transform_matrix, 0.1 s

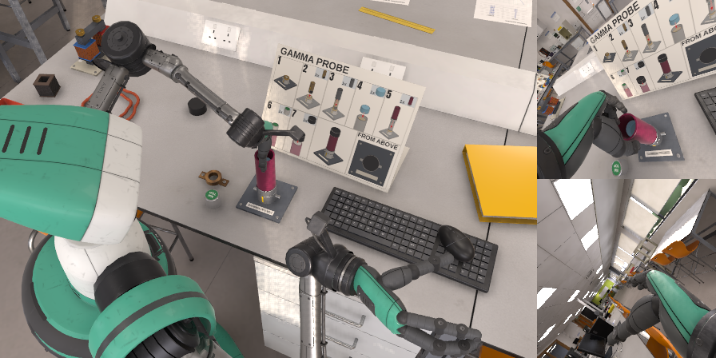R 391 -454 438, 82 -54 17, -56 -82 10, 96, tips 15 -12 123, 21 106 124, 4 106 125, -13 107 122, -28 104 102. L 450 108 173, 1 -3 -100, -67 -74 1, 39, tips 15 -10 124, 15 -84 126, 6 -43 74, -10 -41 66, -21 -39 60. Base. Camera 52 -539 1019, 33 53 -78, 83 -56 -4
right matrix: -0.089 -0.558 0.825 0.391 0.178 -0.824 -0.538 -0.454 0.980 0.099 0.173 0.438; gripper: 0.096; thumb: 0.015 -0.012 0.123; index: 0.021 0.106 0.124; middle: 0.004 0.106 0.125; ring: -0.013 0.107 0.122; little: -0.028 0.104 0.102
left matrix: 0.744 -0.668 0.009 0.450 -0.668 -0.744 -0.025 0.108 0.023 0.013 -1.000 0.173; gripper: 0.039; thumb: 0.015 -0.010 0.124; index: 0.015 -0.084 0.126; middle: 0.006 -0.043 0.074; ring: -0.010 -0.041 0.066; little: -0.021 -0.039 0.060
base: 0.000 0.000 0.000

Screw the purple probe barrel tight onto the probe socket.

right matrix: -0.089 -0.558 0.825 0.391 0.179 -0.824 -0.538 -0.454 0.980 0.100 0.174 0.438
left matrix: 0.970 -0.242 0.005 0.448 -0.242 -0.970 -0.013 0.109 0.008 0.012 -1.000 0.173; thumb: 0.015 -0.010 0.125; index: 0.015 -0.083 0.126; ring: -0.010 -0.041 0.065
